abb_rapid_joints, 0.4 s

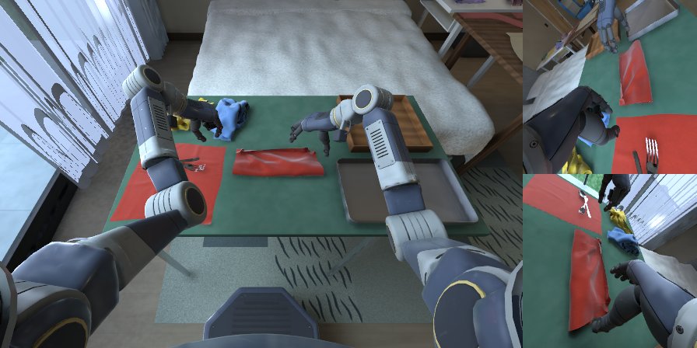R joints 26 43 -36 70 53 -81 -47, 554 -150 893, 0 0 -100, 53 85 0, 96, tips 15 -12 123, 21 105 124, 4 103 125, -13 104 122, -29 99 105. L joints -8 50 31 60 13 -99 -77, 576 159 913, 0 0 -100, -40 92 -1, 14, tips 15 -26 124, 15 -68 125, 6 -44 74, -10 -40 66, -22 -39 59. Torso joints 600. Base. Head 0 57. Camera 73 0 1452, 56 0 -83, 0 -100 0
T_ROB_R: MoveAbsJ [26.3,43.1,-36.2,69.7,52.6,-81.5,-47.4], vmax, fine, tool0;
T_ROB_R: g_MoveTo 96.0;
T_ROB_R: Set_thumb [14.6,-11.7,122.7];
T_ROB_R: Set_index [21.0,105.5,124.1];
T_ROB_R: Set_middle [3.9,103.4,125.4];
T_ROB_R: Set_ring [-12.9,103.6,122.2];
T_ROB_R: Set_little [-28.6,99.1,105.2];
T_ROB_L: MoveAbsJ [-8.3,50.2,31.1,59.8,13.3,-99.3,-77.2], vmax, fine, tool0;
T_ROB_L: g_MoveTo 14.5;
T_ROB_L: Set_thumb [15.2,-26.5,124.0];
T_ROB_L: Set_index [14.8,-68.1,125.1];
T_ROB_L: Set_middle [6.3,-43.8,74.5];
T_ROB_L: Set_ring [-9.9,-40.1,65.9];
T_ROB_L: Set_little [-21.6,-38.9,59.4];
Set_torso [599.7];
Set_base [0.0,0.0,0.0];
Set_head [-0.1,57.2];

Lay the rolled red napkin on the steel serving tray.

T_ROB_R: MoveAbsJ [26.1,42.7,-36.2,70.4,51.8,-80.8,-46.0], vmax, fine, tool0;
T_ROB_R: g_MoveTo 75.7;
T_ROB_R: Set_thumb [14.6,5.0,124.6];
T_ROB_R: Set_index [21.2,88.9,125.9];
T_ROB_R: Set_middle [4.0,94.1,125.8];
T_ROB_R: Set_ring [-12.8,94.4,121.8];
T_ROB_R: Set_little [-28.0,92.8,108.1];
T_ROB_L: MoveAbsJ [-8.1,50.1,31.1,59.9,13.3,-99.5,-77.3], vmax, fine, tool0;
T_ROB_L: g_MoveTo 14.6;
T_ROB_L: Set_thumb [15.2,-26.6,124.0];
T_ROB_L: Set_index [14.6,-67.6,125.1];
T_ROB_L: Set_middle [6.2,-43.9,74.7];
T_ROB_L: Set_ring [-9.9,-40.2,66.0];
T_ROB_L: Set_little [-21.1,-39.7,58.9];
